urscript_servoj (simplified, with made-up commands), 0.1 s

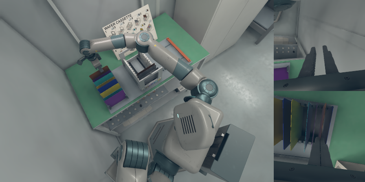R joints 101 15 -93 59 -81 95 -21, 752 -104 1048, 0 0 -100, 91 -42 0, 0. L joints 12 141 52 136 -35 95 -124, 248 288 1303, 24 37 -90, 6 92 39, 20. Torso joints 686. Base. Camera 147 148 1948, 29 -25 -92, -83 -54 -12
right: servoj([1.7552, 0.2550, -1.6282, 1.0264, -1.4125, 1.6517, -0.3638])
right: rq_move(255)
left: servoj([0.2107, 2.4654, 0.9083, 2.3764, -0.6171, 1.6664, -2.1557])
left: rq_move(215)
set_torso([0.686])
set_base([0.000, 0.000, 0.0000])

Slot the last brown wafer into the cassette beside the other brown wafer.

right: servoj([1.8354, 0.2306, -1.6029, 0.9553, -1.3795, 1.7391, -0.4023])
set_base([0.000, 0.000, 0.0002])
